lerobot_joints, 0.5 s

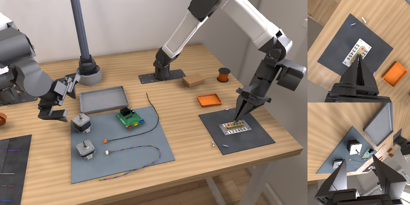R joints 31 8 105 54 56 -22, 293 -68 898, -12 58 -81, -81 41 42, 75. L joints -37 32 90 64 68 77, 417 440 841, 16 -35 -92, -91 -42 0, 3. Camera 878 38 1362, -74 20 -64, 26 96 0
{"right_j1.pos": 30.6, "right_j2.pos": 8.3, "right_j3.pos": 104.7, "right_j4.pos": 53.7, "right_j5.pos": 56.0, "right_j6.pos": -22.1, "right_grip.pos": 100, "left_j1.pos": -37.1, "left_j2.pos": 31.5, "left_j3.pos": 89.6, "left_j4.pos": 64.1, "left_j5.pos": 67.8, "left_j6.pos": 77.1, "left_grip.pos": 5}

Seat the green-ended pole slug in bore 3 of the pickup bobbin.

{"right_j1.pos": 30.6, "right_j2.pos": 8.3, "right_j3.pos": 104.7, "right_j4.pos": 53.7, "right_j5.pos": 56.0, "right_j6.pos": -22.1, "right_grip.pos": 100, "left_j1.pos": -41.9, "left_j2.pos": 38.0, "left_j3.pos": 87.9, "left_j4.pos": 66.4, "left_j5.pos": 54.8, "left_j6.pos": 69.3, "left_grip.pos": 0}
